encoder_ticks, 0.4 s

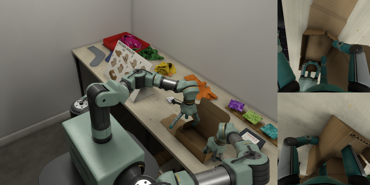R joints 99 27 -121 85 -93 63 125, 584 -138 17, 7 17 -98, 0 98 17, 6, tips 0 -23 132, 3 0 133, -7 0 132. L joints 89 18 -86 81 -129 105 79, 587 48 102, 9 -8 -99, 65 76 0, 105, tips 0 35 146, 96 -55 128, -31 -18 147. Torso joints 330. Base. Camera -149 -433 984, 48 61 -63, 80 -60 3
3175,2359,670,3014,992,2760,3467,6,0,-23,132,3,0,133,-7,0,132,3056,2252,1074,2973,586,3248,2950,105,0,35,146,96,-55,128,-31,-18,147,330,0,0,2048

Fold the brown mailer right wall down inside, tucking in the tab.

3174,2360,670,3014,993,2759,3467,16,0,-7,122,-20,-11,110,16,-9,110,3067,2242,1072,2943,650,3217,2736,105,0,35,146,97,-55,128,-30,-18,147,330,0,0,2048
